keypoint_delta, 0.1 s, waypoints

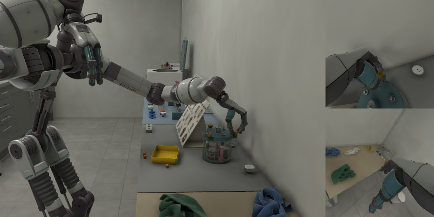R -230 119 902, 0 100 1, 51 1 -86, 119, tips 21 -14 152, 30 130 154, 6 130 155. L 377 449 1388, 0 100 -2, -96 0 -28, 24, tips 26 -37 153, 34 -80 154, 8 -82 154. Base. Camera 1417, 0 24 97, 100 -1 0

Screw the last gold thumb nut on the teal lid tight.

R500500500500500500500500500t500500500i500500500m500500500 L502501499515499485485499518t495500500i500499501m500501500 B500499500
